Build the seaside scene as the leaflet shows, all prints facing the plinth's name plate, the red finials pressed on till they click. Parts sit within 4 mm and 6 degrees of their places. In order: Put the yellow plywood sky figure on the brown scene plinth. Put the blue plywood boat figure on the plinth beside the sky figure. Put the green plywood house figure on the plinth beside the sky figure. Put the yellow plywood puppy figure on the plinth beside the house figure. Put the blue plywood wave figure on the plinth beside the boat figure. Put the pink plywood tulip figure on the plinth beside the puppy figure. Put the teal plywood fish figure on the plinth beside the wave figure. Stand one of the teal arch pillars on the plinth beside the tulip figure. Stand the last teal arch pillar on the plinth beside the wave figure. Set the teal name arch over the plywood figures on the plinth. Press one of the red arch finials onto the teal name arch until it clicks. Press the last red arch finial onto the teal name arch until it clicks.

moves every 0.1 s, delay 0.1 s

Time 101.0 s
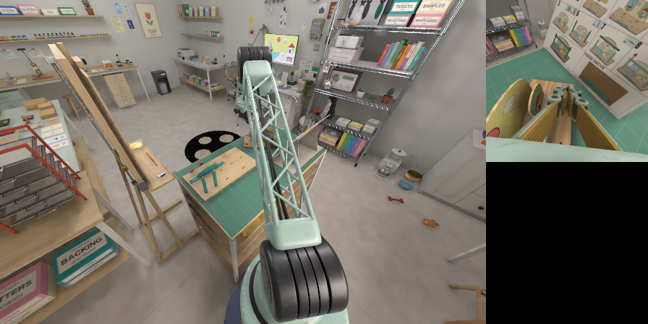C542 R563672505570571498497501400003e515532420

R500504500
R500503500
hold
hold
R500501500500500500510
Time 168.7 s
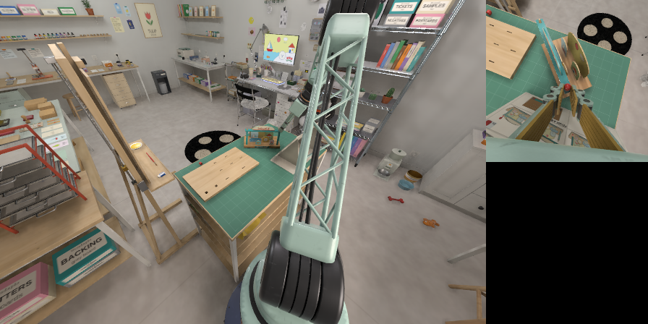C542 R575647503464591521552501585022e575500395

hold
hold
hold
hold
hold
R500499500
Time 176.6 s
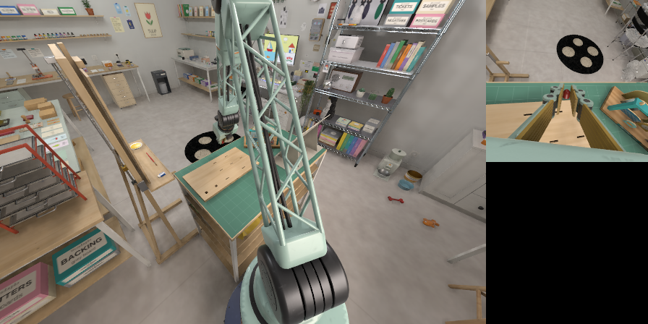C542 R471654479478577560585485551018e503482381

R537487521518507510500
R537487521518507510500
R537487521518507511500
R536487520518506511500
R535488520519506511500
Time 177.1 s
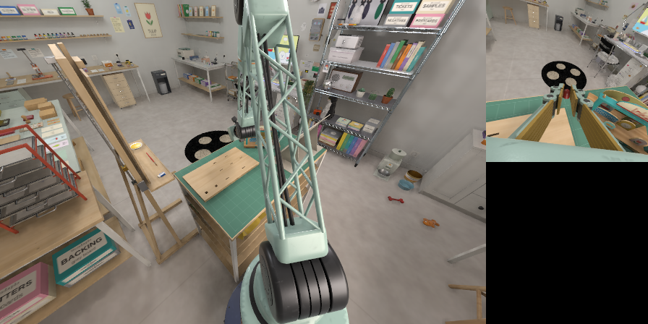C542 R491646491474550583593489535018e519491393

R534488520519505511500
R533489520520505511500
R531490518519504510500
R527493515517504509500
R520502511514503506500
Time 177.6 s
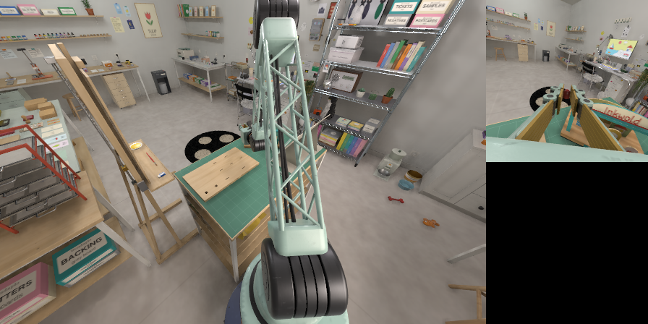C542 R508639500475520595597497526018e531507407

R513510508510502504500
R506512504506501502500
R501510502
R500507501
R499504501500500500500
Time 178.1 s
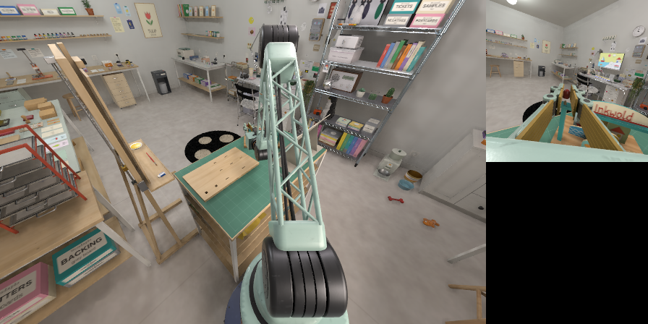C542 R513642502476507597597500524018e533518414

R500502500
hold
hold
hold
R500501500
R500503499
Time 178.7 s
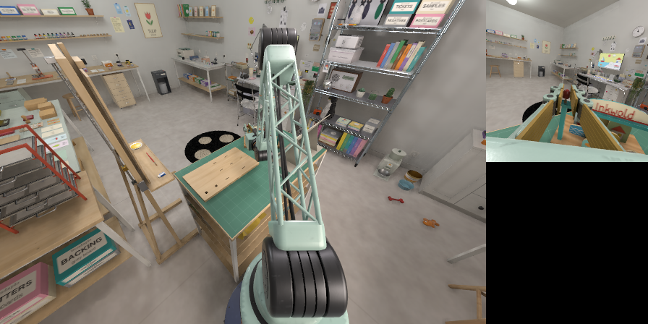C542 R513643502476507597597500524018e533520415

R500505499499501500500
R500506499
R500506500
R500506500
R500506500
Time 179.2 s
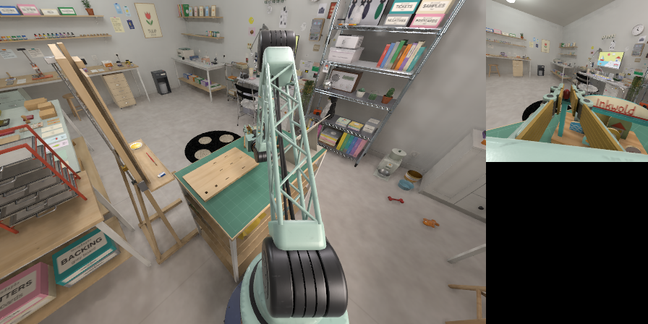C542 R513646502477508597597500523018e532522416

R500505500
R500506500
R500509500
R500510500
hold
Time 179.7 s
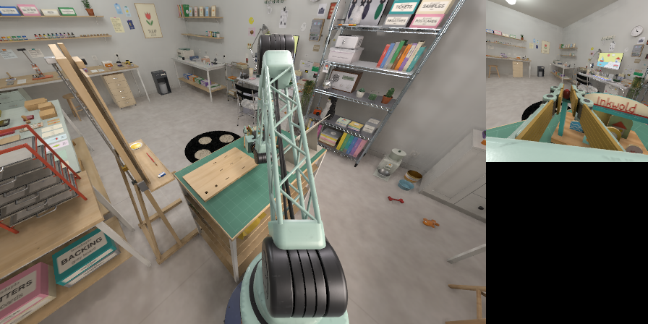C542 R513647502477506597597500523018e532524417

hold
hold
R500503500
R500501500498500500512
hold
hold
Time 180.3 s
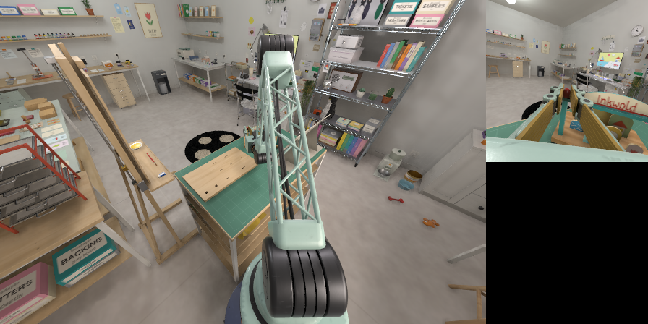C542 R513648502477507597597500523023e532524417

hold
R501501500
R501501500500500500500
R501501499
R501500498
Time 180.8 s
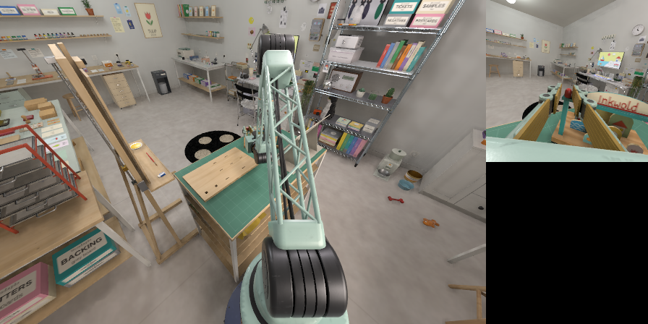C542 R513648502477507597597500523030e533524417

R501499496
R503495489
R505490480500500500509
R507481472
R508474469500500500524
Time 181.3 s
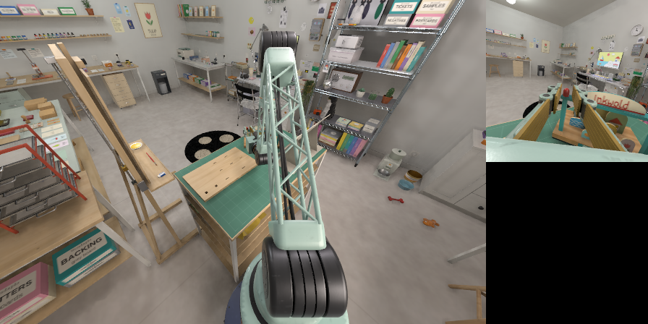C542 R515645496477508597597500523033e534522416

R508468470
R507465473500499500511
R504471480
R503479486
R501491494
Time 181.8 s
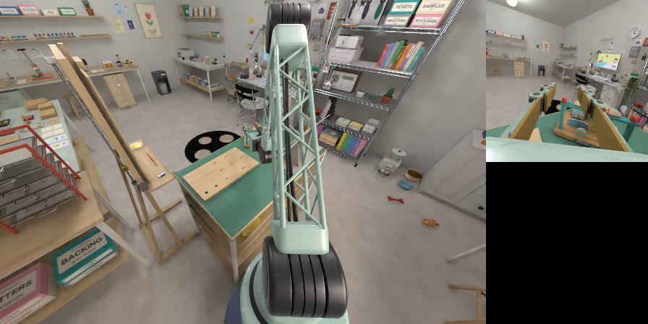C542 R518630482477509597597500523060e538504405

R501496498
hold
hold
hold
hold
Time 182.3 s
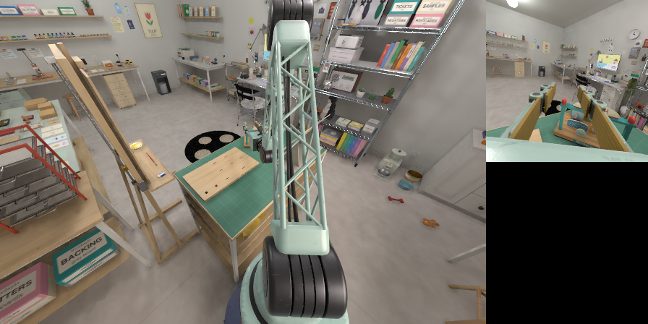C542 R518629481477508597597500523060e538504405

hold
hold
hold
hold
hold
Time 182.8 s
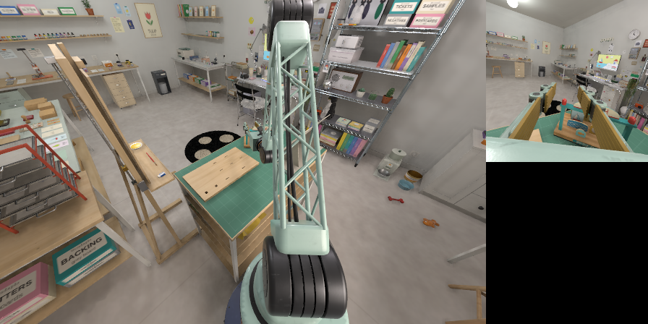C542 R518629481477508597597500524060e538504405

hold
hold
hold
hold
hold
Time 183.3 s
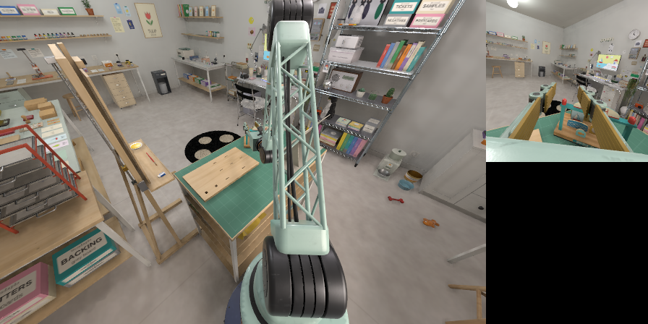C542 R518629481477508597597500524060e538504405

done
